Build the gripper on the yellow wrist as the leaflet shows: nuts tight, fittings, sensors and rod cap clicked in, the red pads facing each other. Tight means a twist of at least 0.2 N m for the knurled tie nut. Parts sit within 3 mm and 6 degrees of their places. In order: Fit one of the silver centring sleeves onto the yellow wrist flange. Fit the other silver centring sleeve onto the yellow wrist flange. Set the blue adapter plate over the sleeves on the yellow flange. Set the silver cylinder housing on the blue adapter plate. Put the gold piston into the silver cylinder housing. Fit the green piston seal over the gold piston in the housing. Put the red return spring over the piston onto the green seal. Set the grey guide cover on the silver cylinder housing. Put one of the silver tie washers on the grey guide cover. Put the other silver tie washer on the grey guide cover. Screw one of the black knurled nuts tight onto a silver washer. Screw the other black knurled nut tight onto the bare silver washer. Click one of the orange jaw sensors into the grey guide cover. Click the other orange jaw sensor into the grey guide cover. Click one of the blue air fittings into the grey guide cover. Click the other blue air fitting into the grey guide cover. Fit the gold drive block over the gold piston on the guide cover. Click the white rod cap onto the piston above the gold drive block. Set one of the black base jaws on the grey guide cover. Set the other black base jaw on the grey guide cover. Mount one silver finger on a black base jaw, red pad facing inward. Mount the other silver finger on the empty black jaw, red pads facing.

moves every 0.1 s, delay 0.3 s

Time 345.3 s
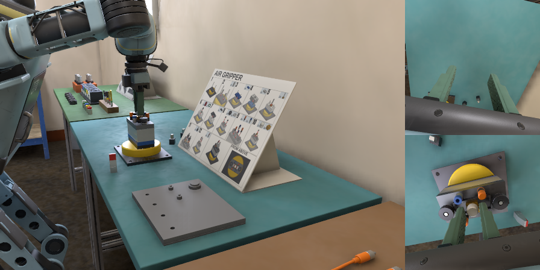C516 R447563525500600500544500410023e459489450 L430528624500600500592500539045e364499655

R501473495 L531527466500519499500
R504466490 L530526468500519500500e532505482
R509468477 L529525468500519500500e530506481
R515475465 L529524469500518499500
R518480459e488494456 L529525469500518499500
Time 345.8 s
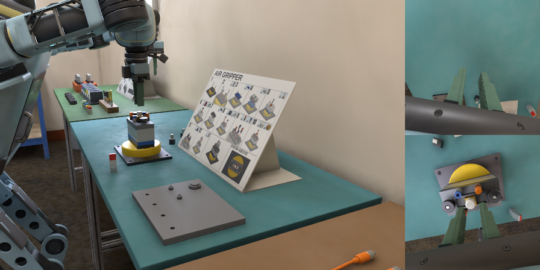C516 R448554523500600500544500410023e458486448 L448543606500600500600500507022e383504648

R518483456 L529525469500519499500
R518484456 L529526468500519500500
R519484456 L531527467500519499500
R519485456 L531529467500518499500
R518484456e481502466 L529532469500517499500
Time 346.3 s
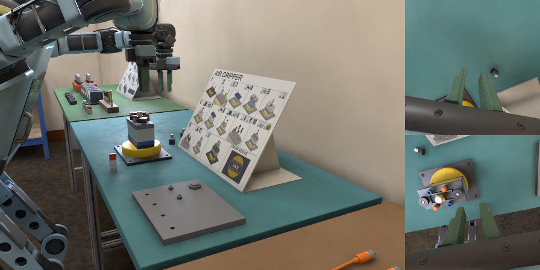C516 R457541503500600500544500410023e452482428 L464557589500600500596500471022e400509635

R518484457 L521537478500513499500
R518484456 L512540487500510500500
R518485457 L505533495500506500500
R518484457 L502523499
R516486461 L500511501
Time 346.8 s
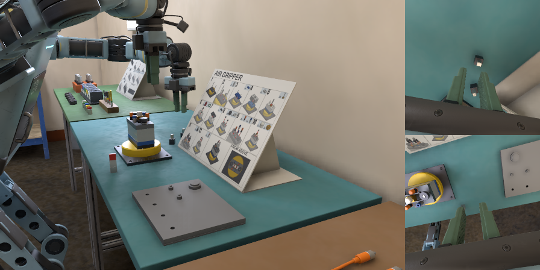C516 R468532477500600500544501410023e441486405 L479577574499600500582500443022e414519615

R514488467e488502487
R511491476e491498492
R507494484e495501495
R504497492e498503497
Re499500499
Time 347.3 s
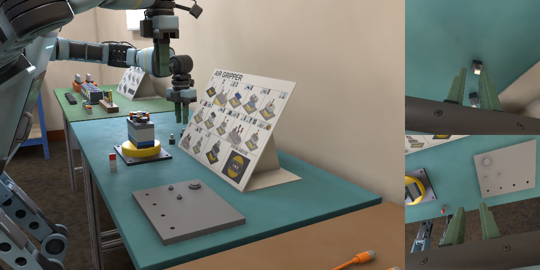C516 R476525459500600501544501410023e434489397 L479583573500600500581500441022e415522615

R500500500 L500500500
hold
hold
hold
L503508497500499500500
L505516494
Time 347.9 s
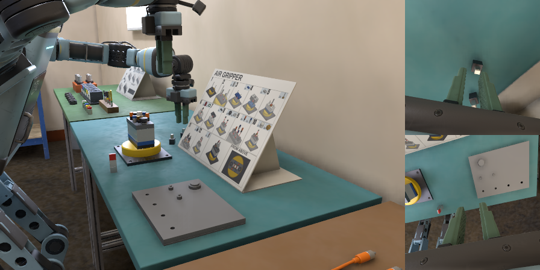C516 R478524455500600500544500410023e433489395 L479583573500600500581500441022e415522615

L504517494500499500500
L502512497
L501506500
L500502500
hold
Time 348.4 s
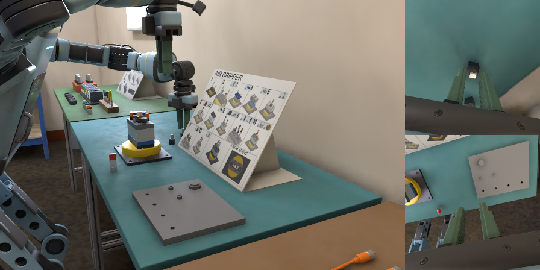C516 R478524455500600500544500410023e433489395 L480589572500600500582500442022e416525612

hold
L500500500500500500478
hold
hold
hold
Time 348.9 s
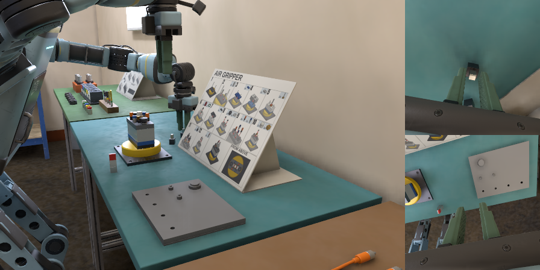C516 R478524455500600500544500410023e433489395 L481590571500600500582500442022e416525611

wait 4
L500499500
L500491500500499500500
L499480499500497500500
R500500500 L495469493500493500500
L491461485500488500500
L485463475500484500500
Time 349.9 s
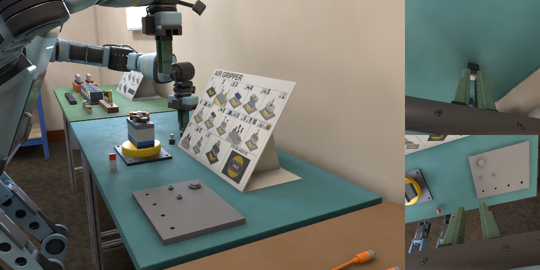C516 R478524455500600500544500410023e433489395 L480588571500600500582500443009e416525612

L480469468500482500500
L480474467500482501500
L481476468499481501500e505486491
L481477468500481500500
L481478469500481500500
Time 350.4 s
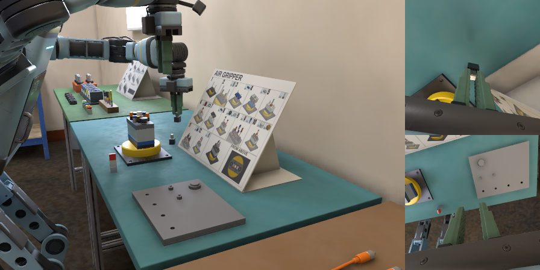C516 R478524455500600500544500410023e433489395 L474570561501600500593499464009e417517612

L481478470500481501500
L481477470499481501500
L481477469500481500500
L480476468500481500500
L479475465500481500500
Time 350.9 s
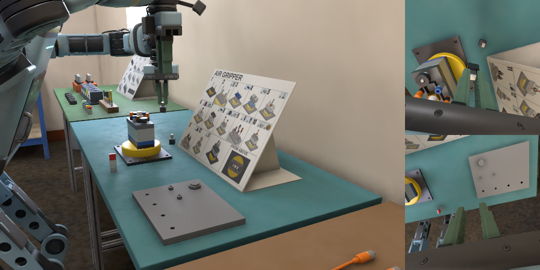C516 R478524455500600500544500410023e433488395 L463556542500600500600500503009e420509605

L479478465500482500500
L482496470500485500500
L487517479499488501500
L493524489499493501500
L498520497
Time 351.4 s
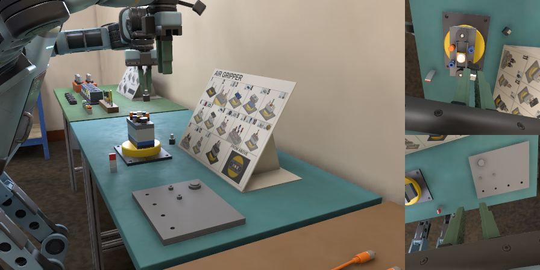C516 R478524455500600500544500410023e433488395 L453545526501600500594499534009e423503595

L500511500
hold
hold
L502506501
L504511503501500500500
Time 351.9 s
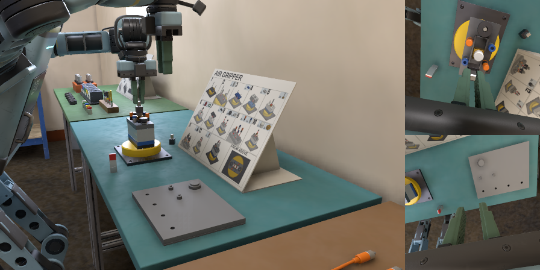C516 R478524456500600500544500410023e433488395 L450554520500600500590501545009e424507592

L503511503
L501508502501501499500
L500507501
L500505500500500500500
L500503500
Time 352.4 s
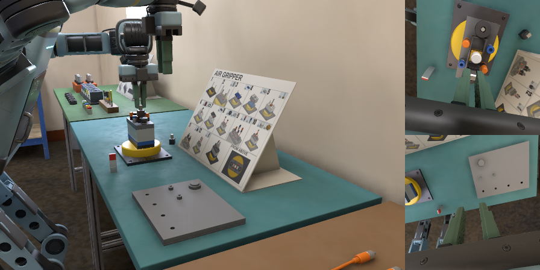C516 R478524455500600500544500410023e433488395 L451557521500600500590500545009e424509592

hold
hold
hold
L500503500
L500505500
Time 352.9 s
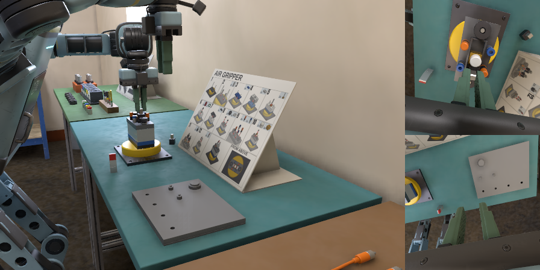C516 R478524455500600500544500410023e433488395 L451560521500600501590500544009e424510592

L500504500
hold
hold
hold
L500500500500500500515
L500500500500500500506
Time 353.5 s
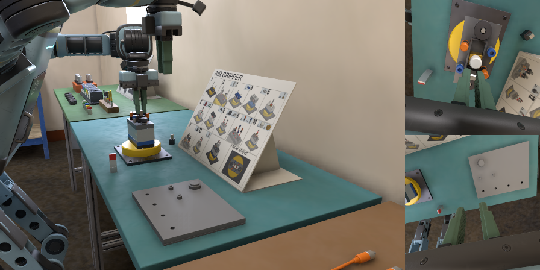C516 R478524455500600500544500410023e433488395 L451561521500600501590499544009e424511592

hold
hold
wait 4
L500495500
L500486500
L500480501500504500500
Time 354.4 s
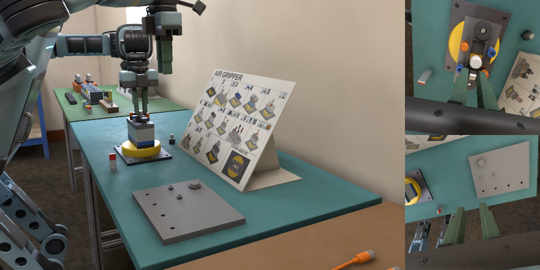C516 R478524455500600500544500410023e433488395 L451561521500600501590499544015e424511592

L501479502500510500500
L503483506500515500500
L507489511500518500500
L509497515500519500500
L509503515500519500500
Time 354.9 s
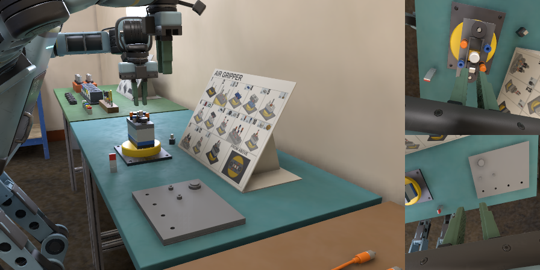C516 R478524455500600500544500410023e433488395 L451554521500600501593499537015e424507592

L508507513500519500500
L507508513500518500500
L507508512500518500500
L507507512500519500500
L507507511500519500500
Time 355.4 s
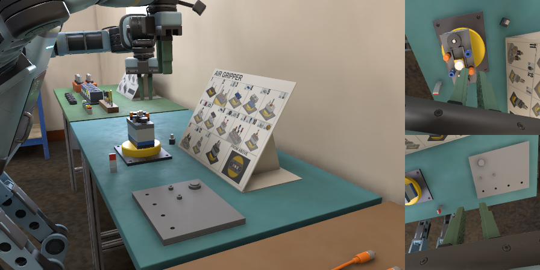C516 R478524455500600500544500410023e433488395 L455553529500600500600500499015e422507598

L506507511500519500500
L506508511500519500500
L507507511500518500500
L507507511500519500500
L506507511501519500500
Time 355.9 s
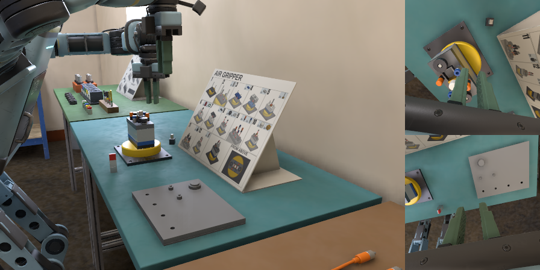C516 R478524455500600500544500410023e433488395 L458557535500600500594500467015e421509602

L506507511501518500500
L506507510500519500500
L506507510500519500500
L507507511500518500500
L507507512500519500500
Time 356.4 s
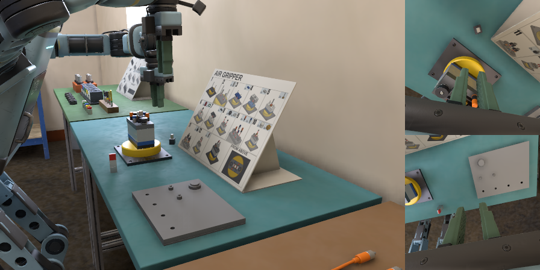C516 R478524455500600500544500410023e433488395 L462561541500600500577500436015e420511605

L507508512500519500500
L507508511500519499500
L507509511500519499500
L506510512500519500500
L506512511500518500500
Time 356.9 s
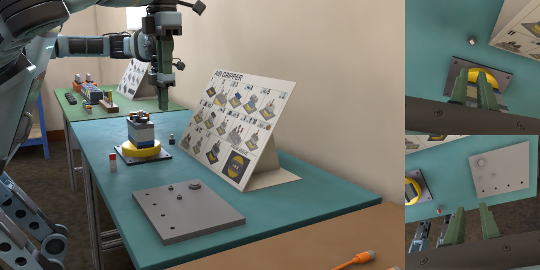C516 R478524455500600500544500410023e433488395 L465565547500600500549500413015e419513608

L505514509500518500500
L505516508500519500500
L504518506501518500500
L502521504501516500500
L501522501500511500500
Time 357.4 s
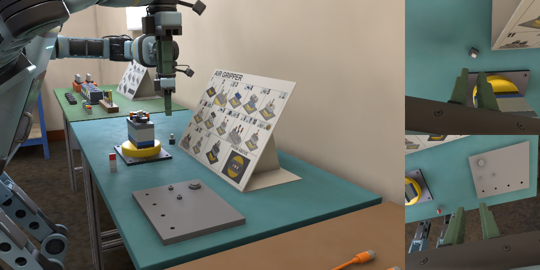C516 R478524455500600500544500410023e433488395 L469572553500600499511499401015e417517610

L501520501500505500500
L500515500
hold
hold
hold
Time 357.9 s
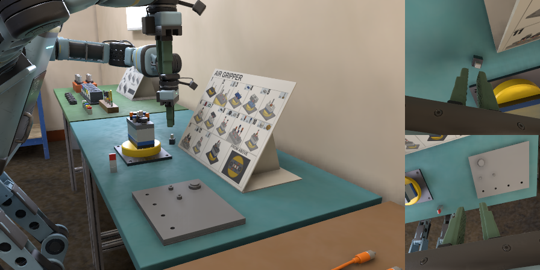C516 R478524455500600500544500410023e433488395 L470582555500600500490500400015e417521610

hold
L502507496500500500507
L504515493
L503516494
L502512497
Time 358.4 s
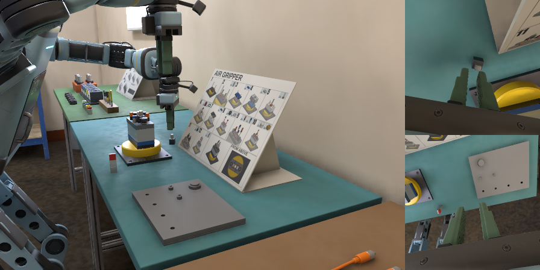C516 R478524455500600500544500410023e433488395 L470584555500600500490500400016e417522610

L501506500
L500502500
hold
hold
L500500500500500500478
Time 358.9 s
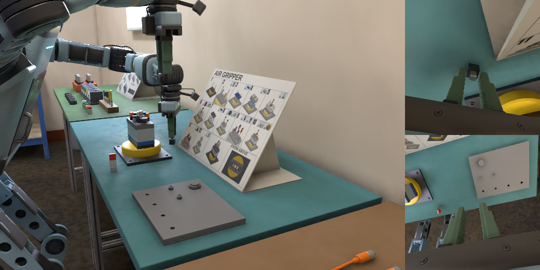C516 R478524455500600500544500410023e433488395 L471590553500600500490500400022e418525607

hold
hold
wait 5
L500496500500499500500
L500489500500498500500
L499482499500495500500
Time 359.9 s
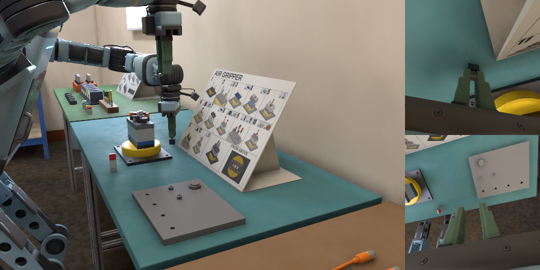C516 R478524455500600500544500410023e433488395 L471590553500600500490500400009e418525607

L498478498500489500500
L497478497500484500500
L495479497500482500500
L494480496500481500500
L493482494499482500500
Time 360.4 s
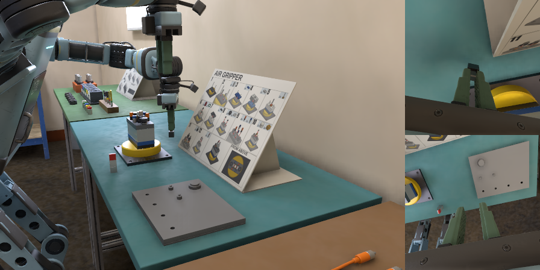C516 R478524455500600500544500410023e433488395 L471582552500600500503500400009e418522607

L493484493499482500500
L492486493500481500500
L492487492500481501500
L492487492500482501500
L492487493500482500500
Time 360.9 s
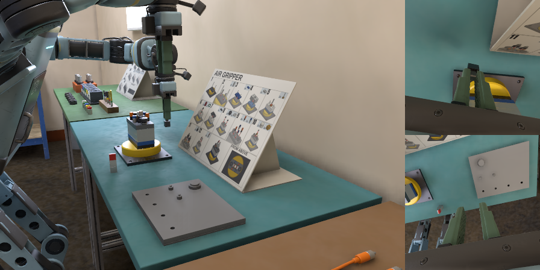C516 R478524455500600500544500410023e433488395 L467571549500600500541500409009e418517608

L491488493500481500500
L492488493500481500500
L492488493500482500500
L492488493500482500500
L492488493499481501500
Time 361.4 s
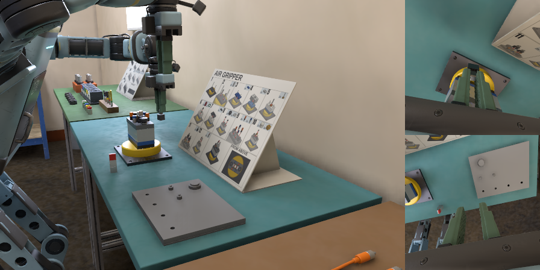C516 R478524455500600500544500410023e433488395 L463565545500600500568500426009e419515608

L492488493499481501500
L493488493500481500500
L492488493500482500500
L492487493500482500500e501490497
L492487493500481500500e501489497
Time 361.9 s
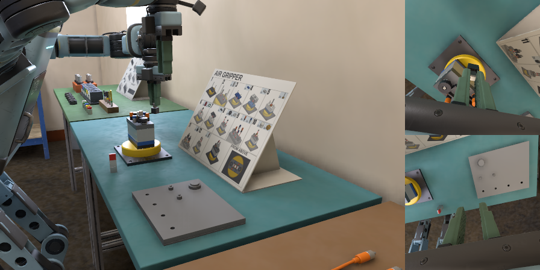C516 R478524456500600500544500410023e433488395 L458558541500600500591500458009e419512607

L492487493500481500500
L491488493500482501500
L492487492500482500500
L491486491500481500500
L490486492500481500500
